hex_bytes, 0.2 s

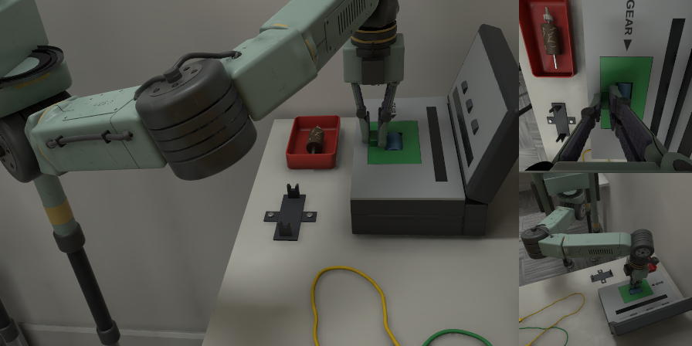R 122 455 799, -1 100 0, 98 1 -17, 11. Camera 544, -7 54 84, 99 12 0

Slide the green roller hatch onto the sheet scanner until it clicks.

8018057A87FA7F4801FFF
